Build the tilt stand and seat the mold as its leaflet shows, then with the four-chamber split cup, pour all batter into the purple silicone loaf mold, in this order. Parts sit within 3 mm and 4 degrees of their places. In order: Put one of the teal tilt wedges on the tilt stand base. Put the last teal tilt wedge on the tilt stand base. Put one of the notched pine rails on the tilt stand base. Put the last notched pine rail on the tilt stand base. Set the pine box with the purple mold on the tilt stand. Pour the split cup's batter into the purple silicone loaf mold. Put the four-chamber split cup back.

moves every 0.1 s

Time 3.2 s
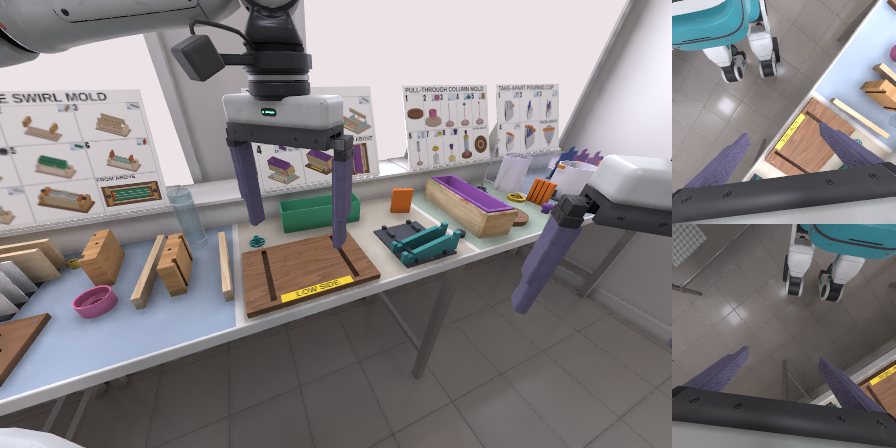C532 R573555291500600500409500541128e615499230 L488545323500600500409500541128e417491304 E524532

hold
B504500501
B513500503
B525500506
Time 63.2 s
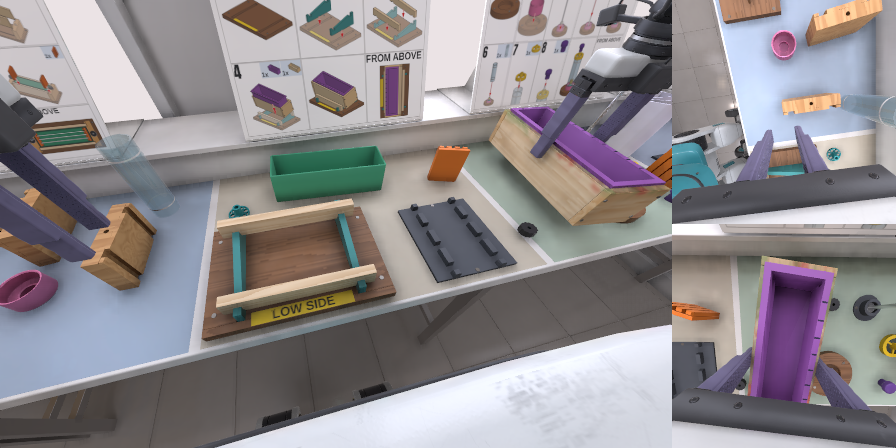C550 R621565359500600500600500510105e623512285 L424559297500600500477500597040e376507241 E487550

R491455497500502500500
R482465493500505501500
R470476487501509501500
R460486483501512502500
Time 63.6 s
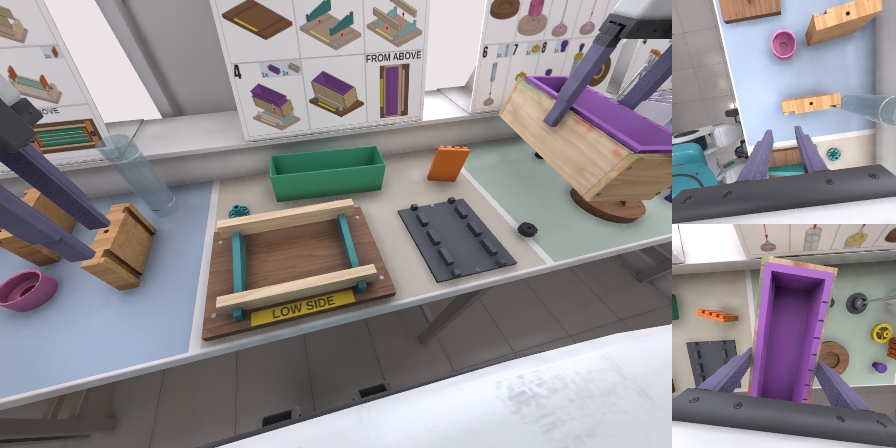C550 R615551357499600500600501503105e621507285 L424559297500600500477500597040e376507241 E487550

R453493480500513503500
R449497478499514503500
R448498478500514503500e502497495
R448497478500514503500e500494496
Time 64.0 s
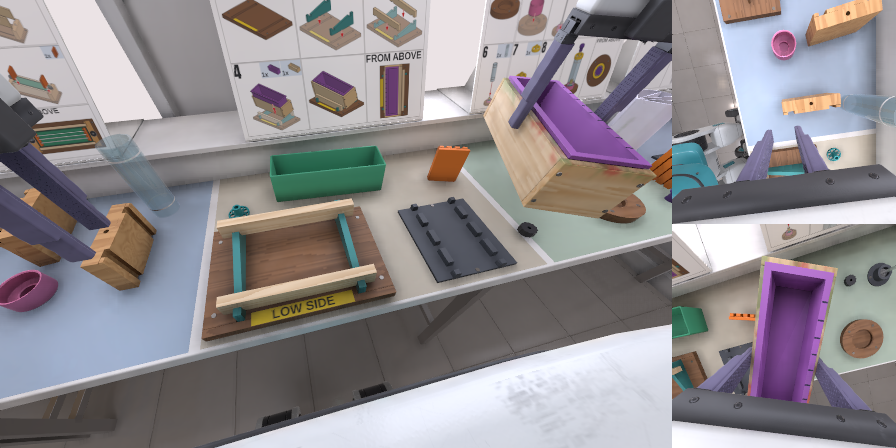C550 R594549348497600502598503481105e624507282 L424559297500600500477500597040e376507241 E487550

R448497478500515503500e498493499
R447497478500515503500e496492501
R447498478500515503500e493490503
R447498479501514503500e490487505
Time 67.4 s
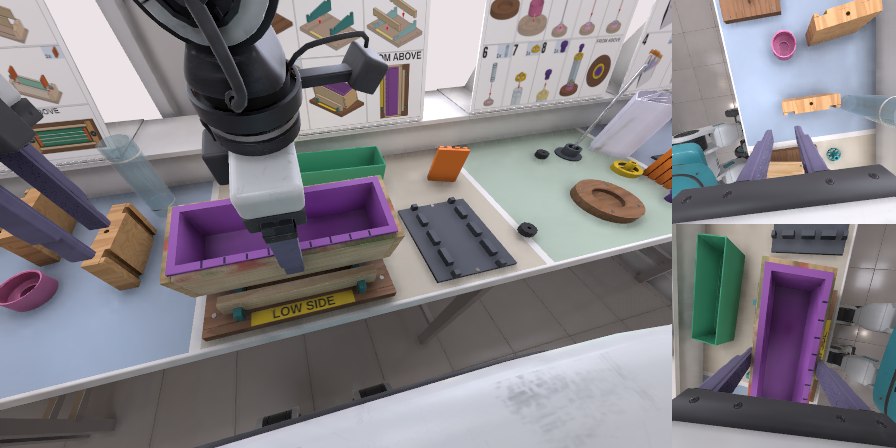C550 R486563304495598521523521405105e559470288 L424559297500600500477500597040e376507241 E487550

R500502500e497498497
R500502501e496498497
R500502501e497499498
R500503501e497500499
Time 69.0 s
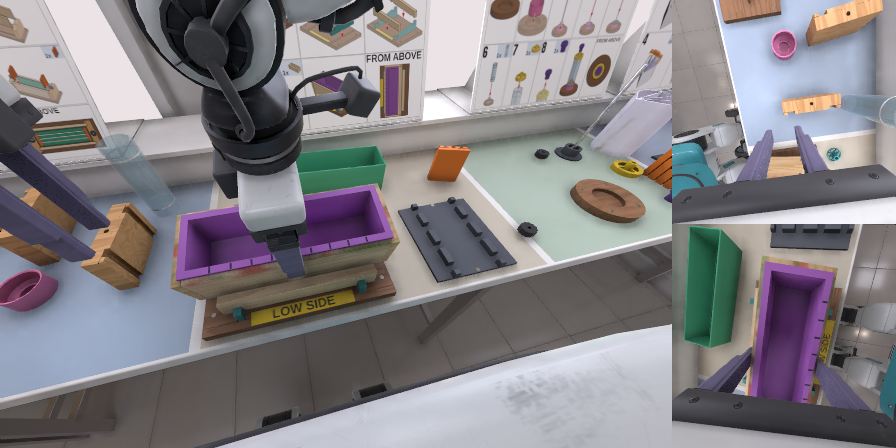C550 R486568305496598520523521405105e556469286 L424559297500600500477500597040e376507241 E487550

hold
hold
R500500500500500500523
hold
R500500499501500500500
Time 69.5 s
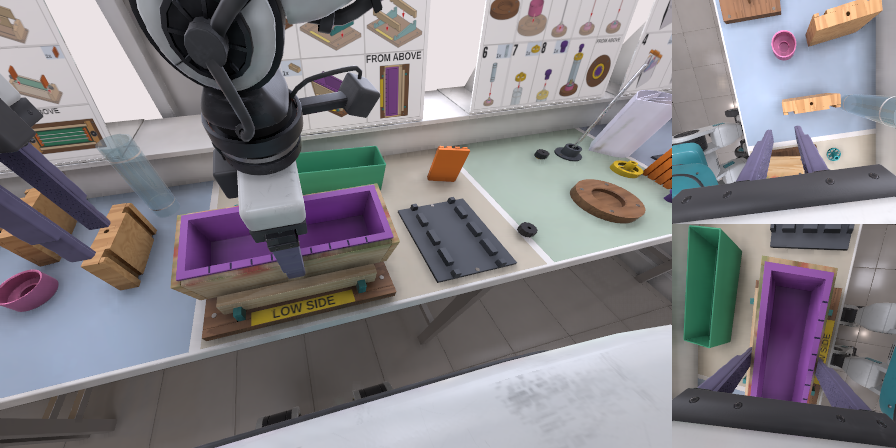C550 R486568305496598520523521405105e556469287 L424559297500600500477500597040e376507241 E487550

hold
hold
hold
hold
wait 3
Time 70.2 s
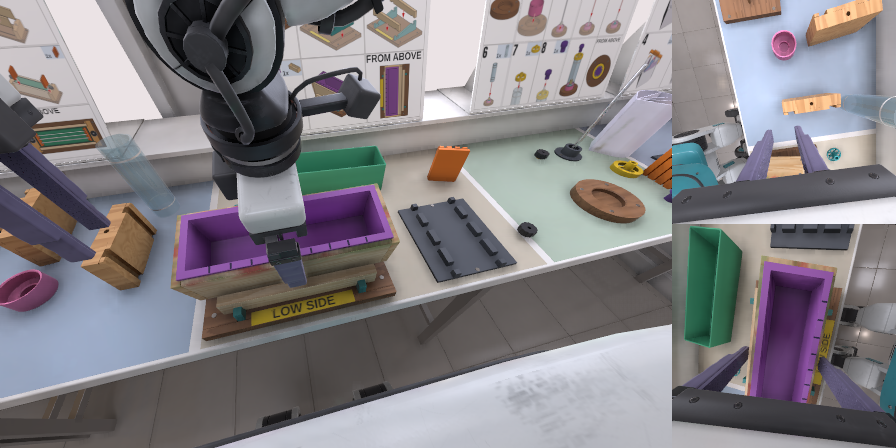C550 R486568305496598521523521405128e556469286 L424559297500600500477500597040e376507241 E487550

R501495499
R501489498
R501480496
R501473494
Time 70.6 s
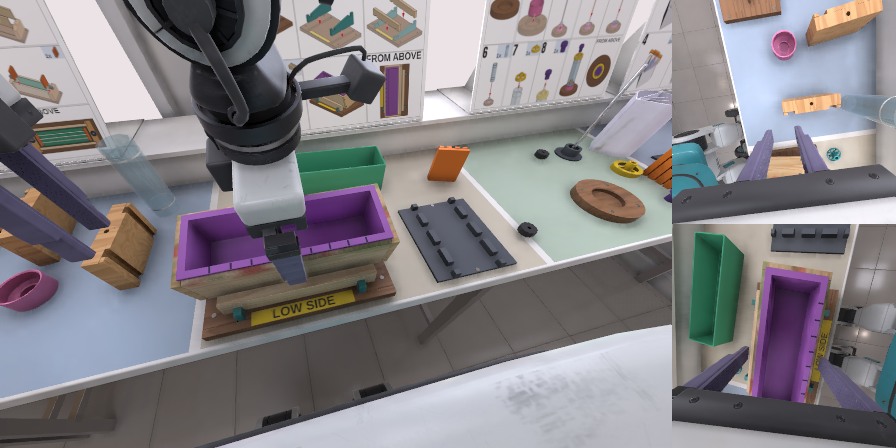C550 R486565305496598521523521405128e558468285 L424559297500600500477500597040e376507241 E487550

R501470494
R501471494
R501479495
R500488497
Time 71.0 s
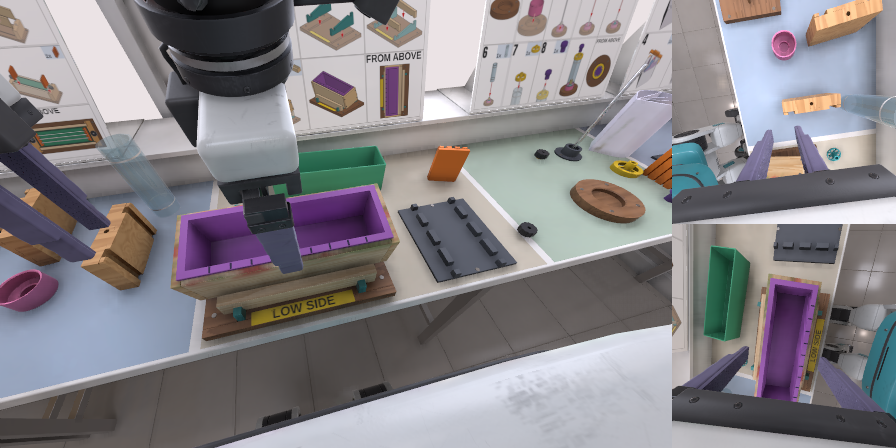C550 R486552302495598521523522405128e562466281 L424559297500600500477500597040e376507241 E487550

R500495499
hold
hold
hold
B500500504
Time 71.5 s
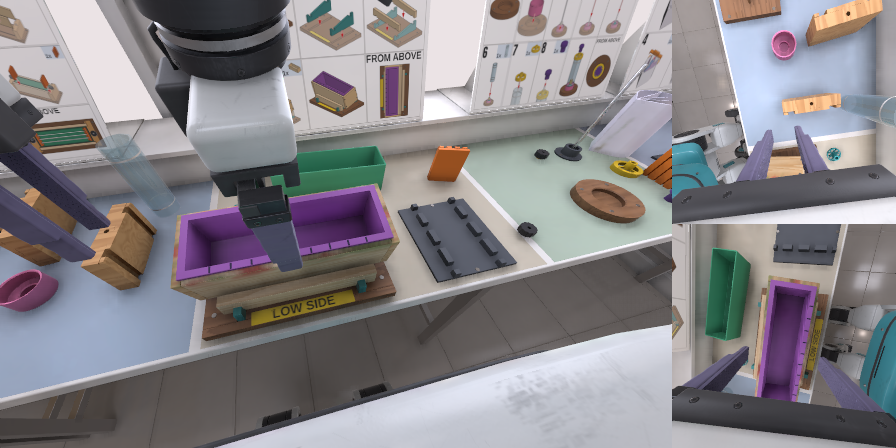C550 R486550301496598521523521405128e562465281 L424559297500600500477500597040e376507241 E487550

B500500510
B500500518
B500500525
B500500533
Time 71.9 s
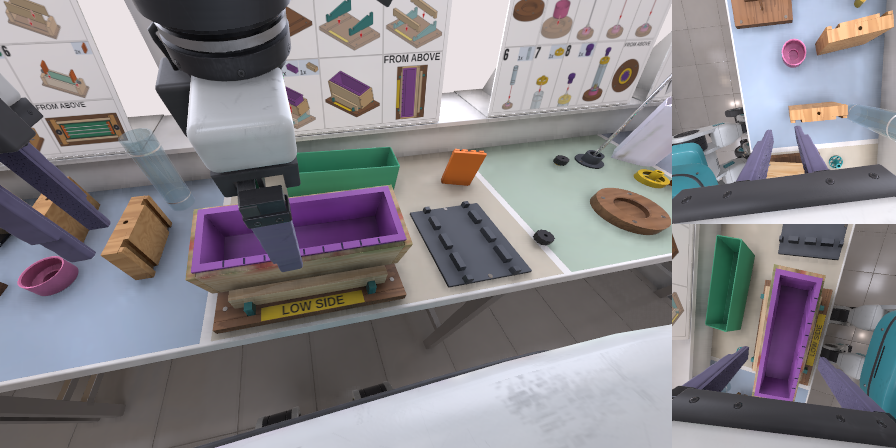C550 R486550301496598521523521405128e563465280 L424559297500600500477500597040e377507242 E487550

B500500539
R499500500 L499500499 B500500546
B500500552
B500500557
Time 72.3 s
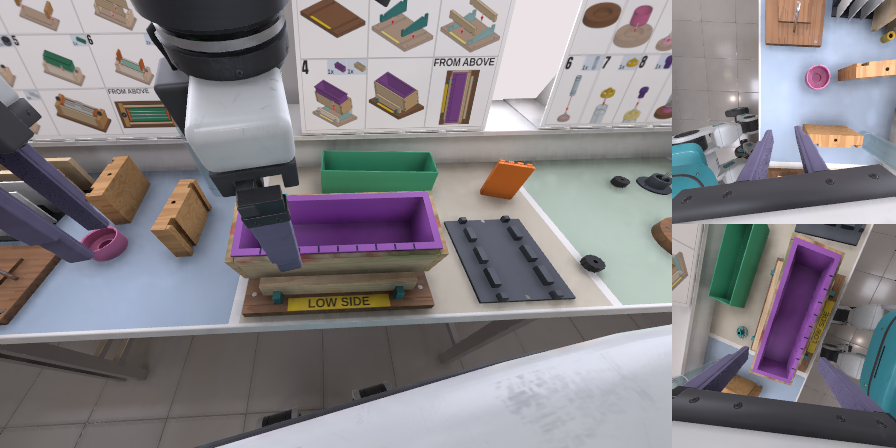C550 R486550301496598521523521405128e562465281 L423559297500600500477500597040e376507240 E487550

B500500562
B500500567
B500500571
R499500500500499500500 B500500574
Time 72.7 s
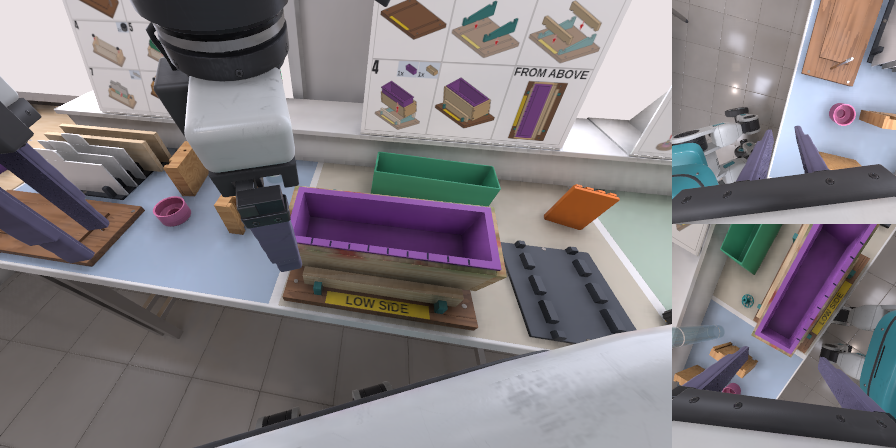C550 R486550301496598521523521405128e563465279 L423559297500600500477500597040e377507244 E487550

B500500577
B500500579
B500500581
B500500582
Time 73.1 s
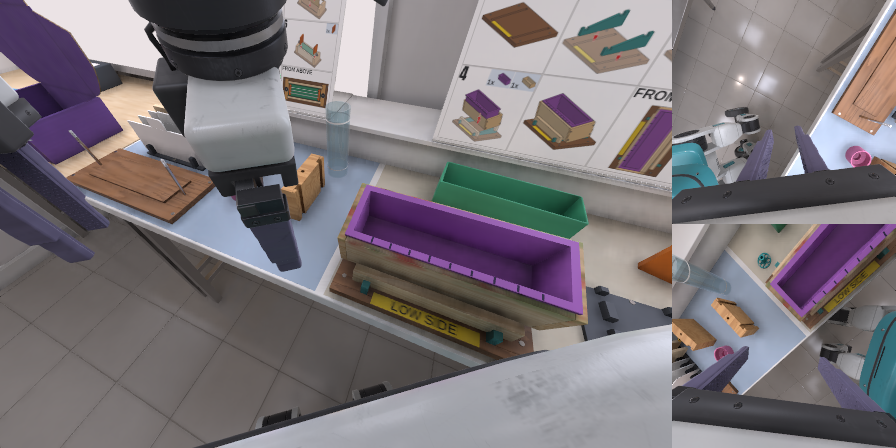C550 R486550301496598521524521405128e563465279 L423559297500600500477500597040e377507245 E487550

B500500582
B500500581
B500500580
B500500579
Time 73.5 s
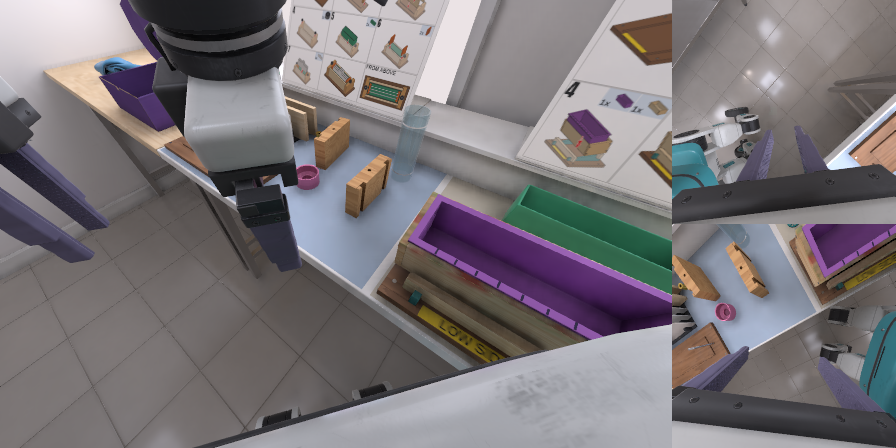C550 R486550301496598521524521405128e563465279 L423559297500600500477500597040e377507244 E487550

B500500576
B500500572
B500500569
B500500565
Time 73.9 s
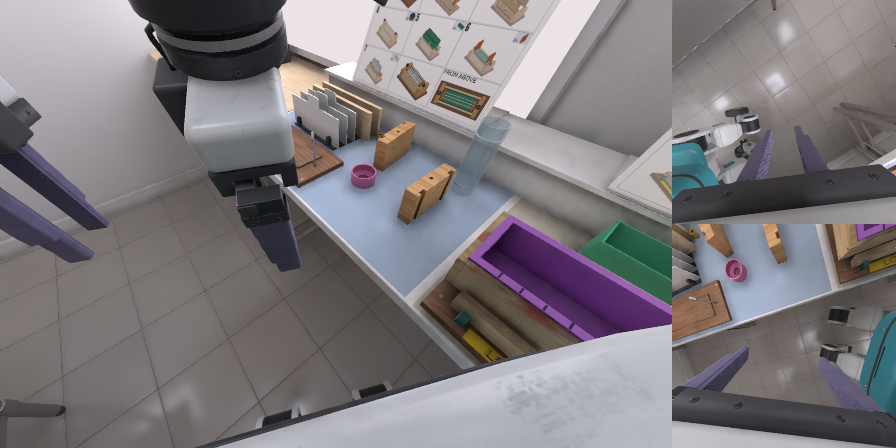C550 R486550301496598521524521405128e563465280 L423559297500600500477500597040e377507244 E487550

B500500560
R501499500 B500500554
B500500548
B500500542
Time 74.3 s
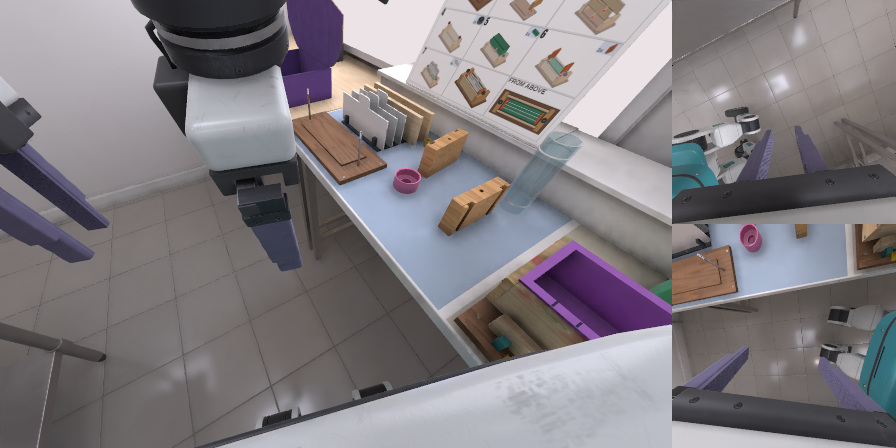C550 R486550301496598521524521405128e562465281 L423559297500600500477500597040e376507240 E487550

B500500535
B500500528
B500500521
B500500514
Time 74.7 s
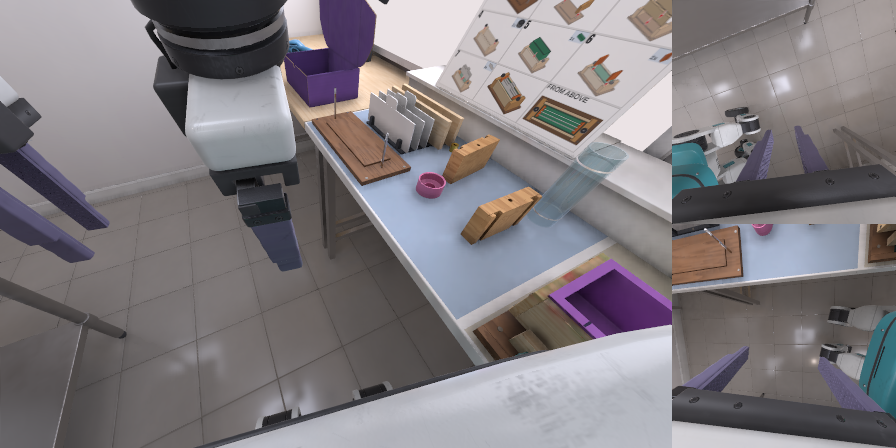C550 R486550301496598521524521405128e562465281 L423559297500600500477500597040e376507240 E487550

R501500500500501501500 L501500501 B500500507
B498500502
R501500500500500500500 B492500500
B484500500
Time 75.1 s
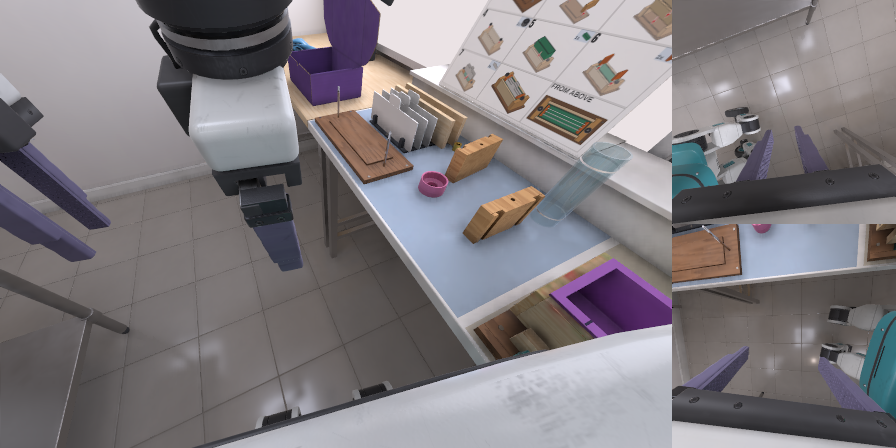C550 R487550301496598521523521405128e562465282 L424559297500600500477500597040e376507241 E487550

B477500500
B470500500
R500500500 B464500500
B458500500
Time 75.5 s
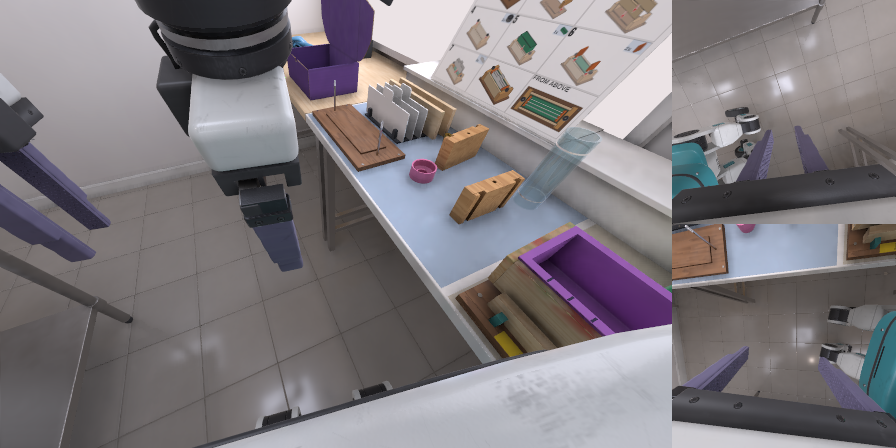C550 R487550301496598521523521405128e562465283 L424559297500600500477500597040e376507243 E487550

B452500500
B447500499
B443500499
B439500500
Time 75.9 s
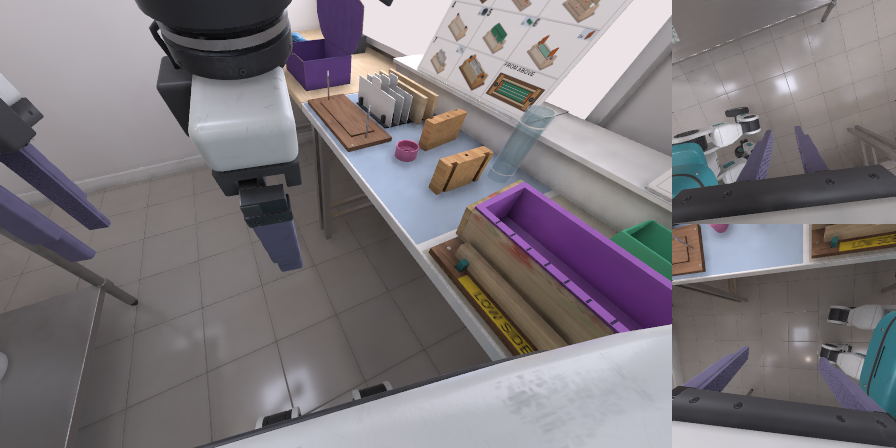C550 R487550301496598521523521405128e561465284 L424559297500600500477500597040e376507244 E487550

B435500500
B433500500
B431500500
B430500500
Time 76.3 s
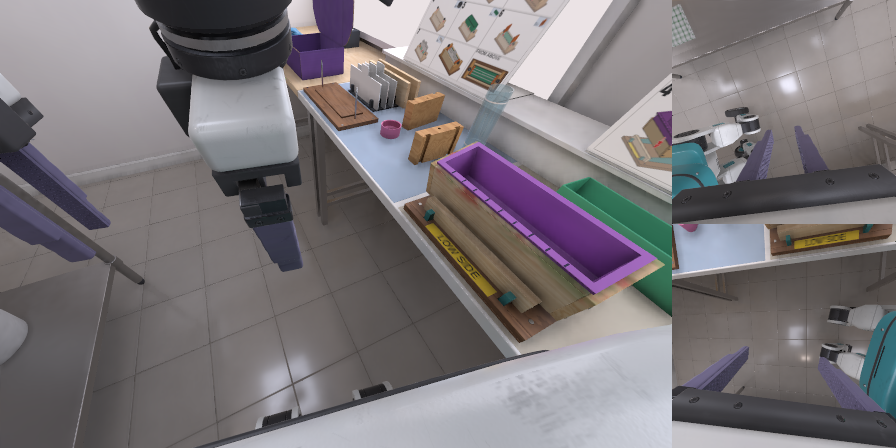C550 R487550301496598521523521405128e561465285 L424559297500600500477500597040e375507245 E487550

B429500499
B430500499
B431500500
B433500500
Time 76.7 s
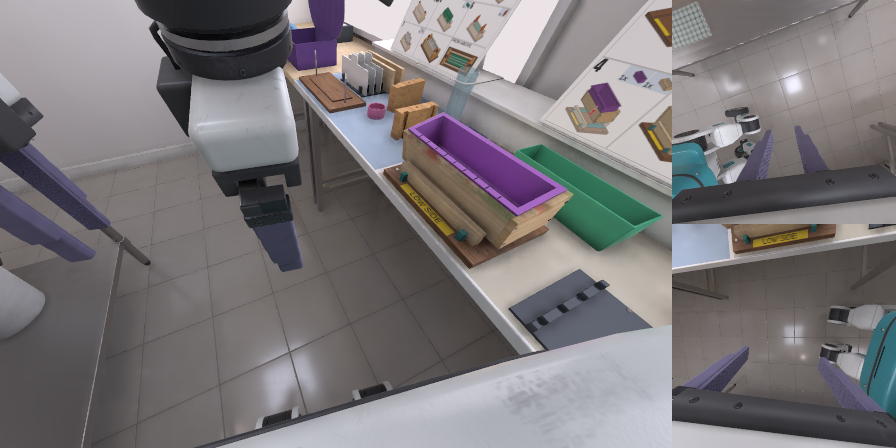C550 R487550301496598521523521405128e562465281 L424559297500600500477500597040e376507241 E487550

B435500500
B438500500
B442500500
B447500499
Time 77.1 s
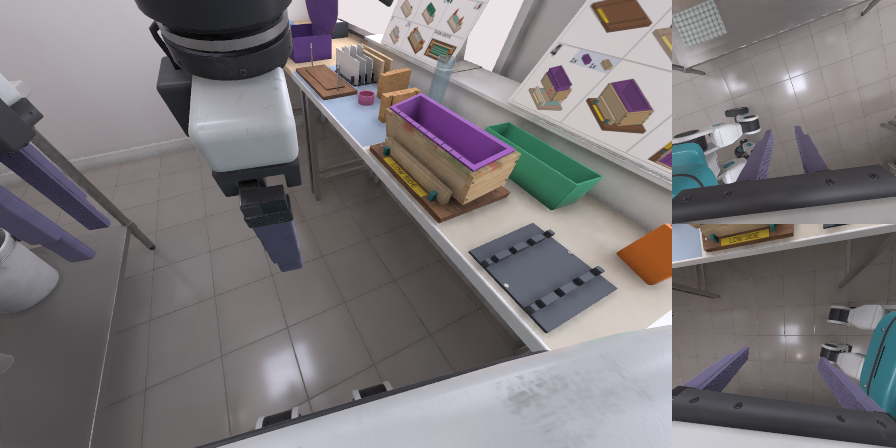C550 R487550301495598521523522405128e561465284 L424559297500600500477500597040e376507244 E487550

B453500499
B458500500
B464500500
B470500500
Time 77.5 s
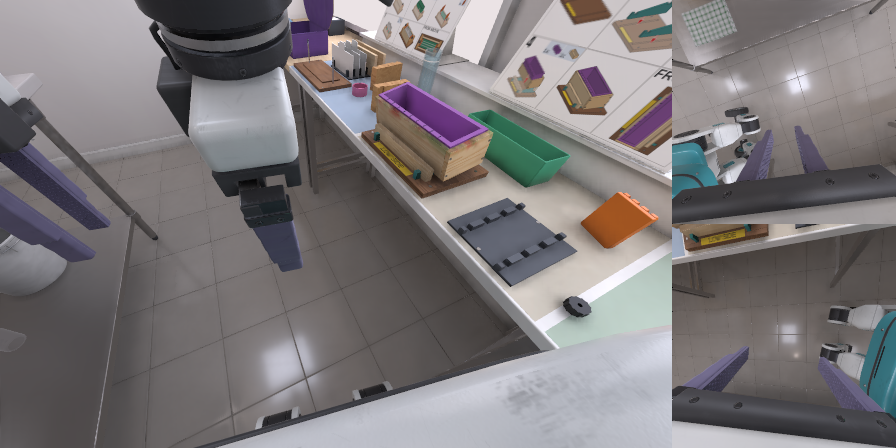C550 R487550302495598521523522405128e562465283 L424559297500600500477500597040e376507243 E487550

B477500500
B485500500
B492500500
B497500498
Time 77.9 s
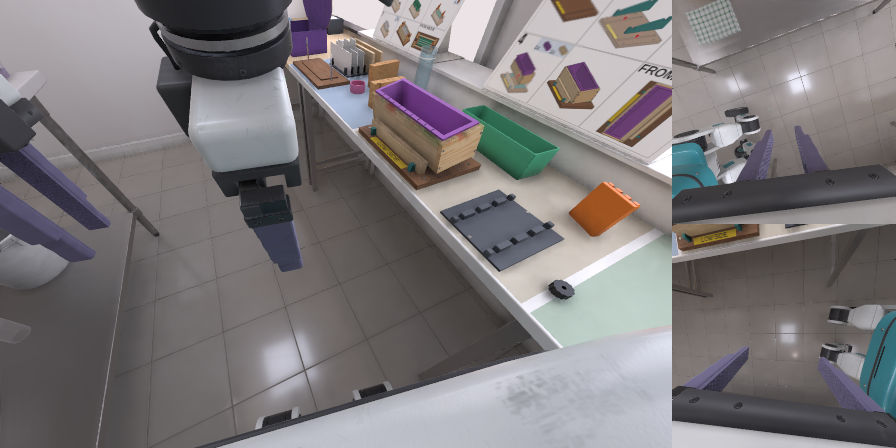C550 R487550301495598521523522405128e562465281 L424559297500600500477500597040e376507241 E487550

B500500492
B501500482
B500500472
B499500462
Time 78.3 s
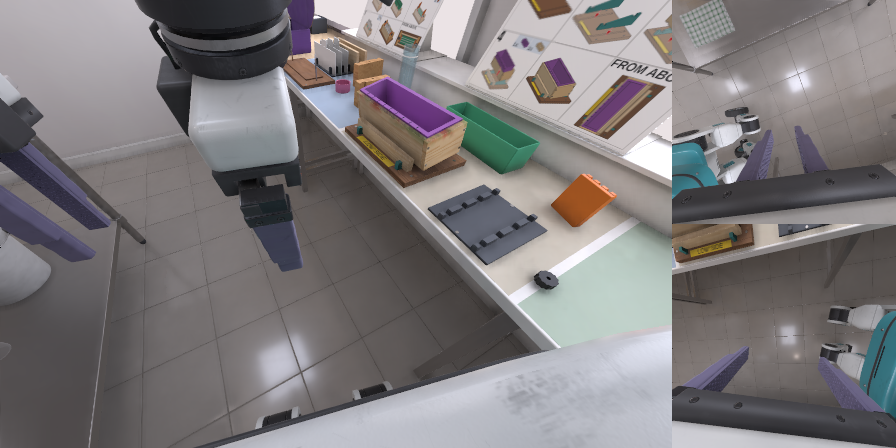C550 R487550301496598521523521405128e562465281 L424559297500600500477500597040e376507241 E487550

L501500500 B499500454
L501500501 B500500446
B500500439
R501500500 B500500433
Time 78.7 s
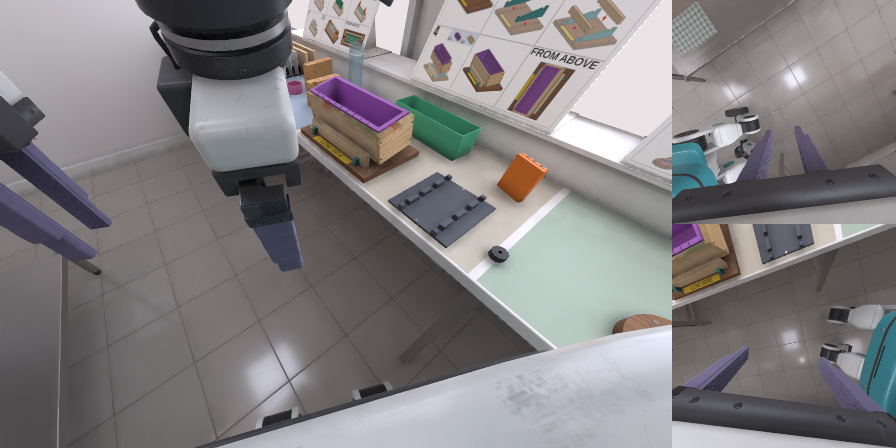C550 R487550301496598521523521405128e562465281 L424559297500600500477500597040e377507241 E487550

R501500500 B500500428
B500500425
B500500423
B500500421
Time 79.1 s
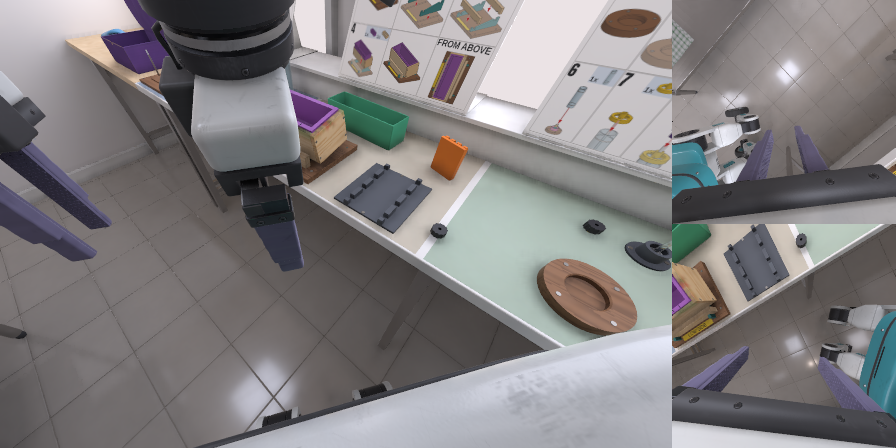C550 R487550302495598521523521405128e562465281 L424559297500600500477500597040e376507241 E487550

B500500421
B500500423
B500500427
B500500431
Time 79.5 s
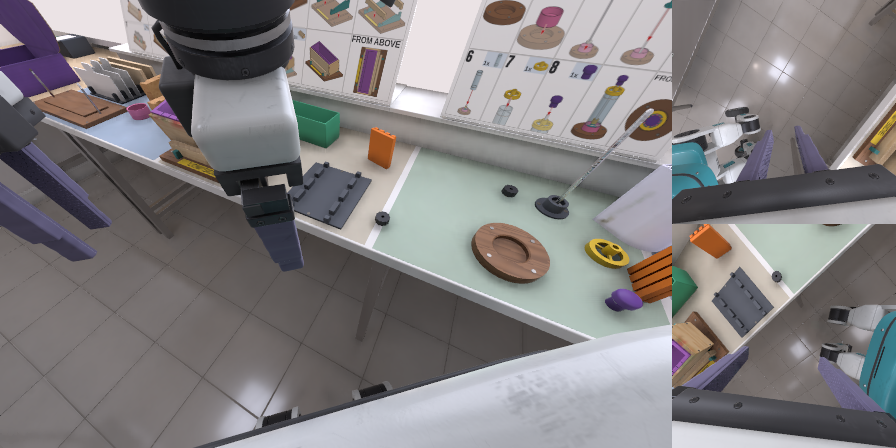C550 R487550302495598521523521405128e561465283 L424559297500600500477500597040e376507238 E487550

B500500436
B500500442
B500500449
B500500457
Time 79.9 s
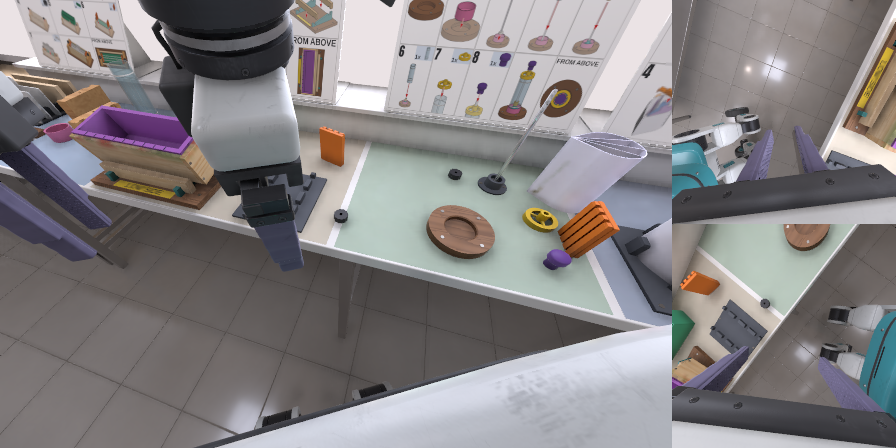C550 R487550302495598521523521405128e562465281 L424559297500600500477500597040e376507241 E487550

B500500467
B500500476
R499500500 L499500499 B500500486
hold
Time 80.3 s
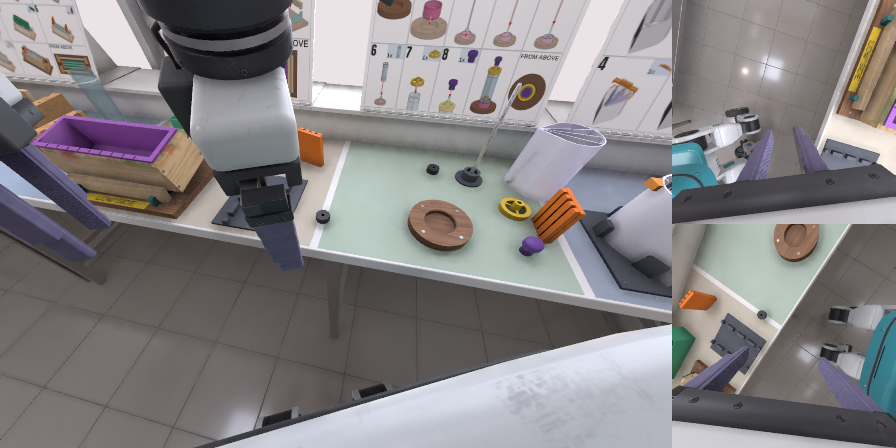C550 R487550302495598521523521405128e562465281 L424559297500600500477500597040e376507241 E487550

hold
hold
hold
R500495499500500500488
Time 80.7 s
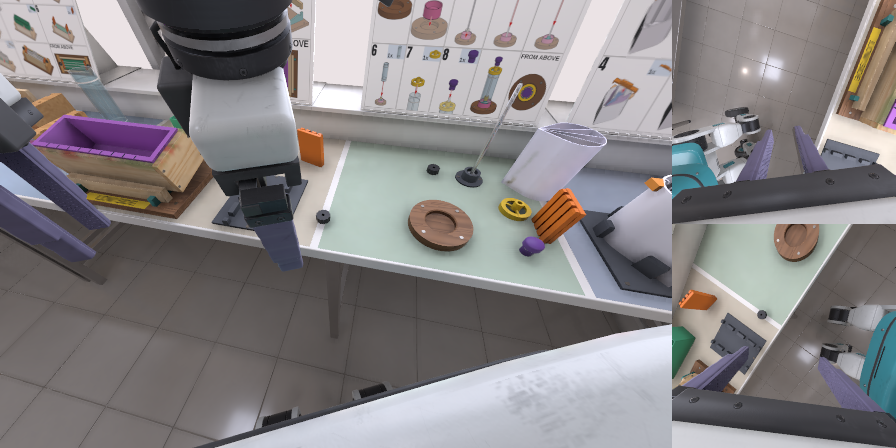C550 R487550302496598521523521405128e562465281 L424559297500600500477500597040e376507241 E487550

R501488497
R502478495
R503471495
R509469498499501502500
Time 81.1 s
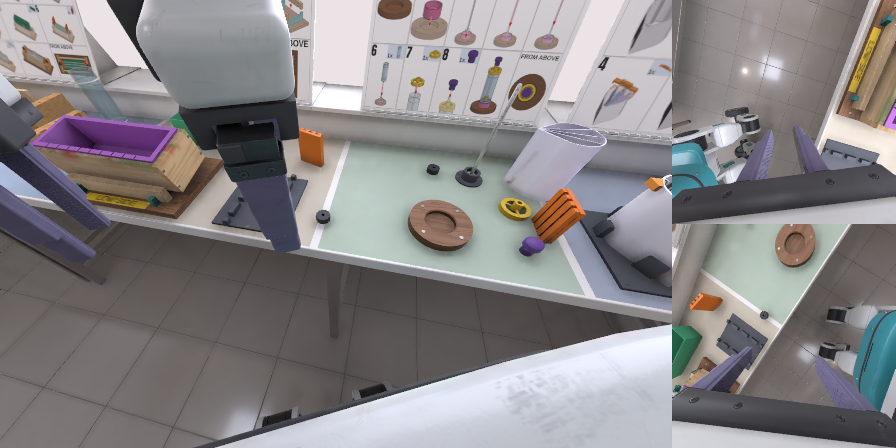C550 R488539300495598521523521405116e565464279 L424559297500600500477500597040e376507241 E487550

R518473502498502503500
R529482510498503505500
R537491516498503507500
R543497520497504509500
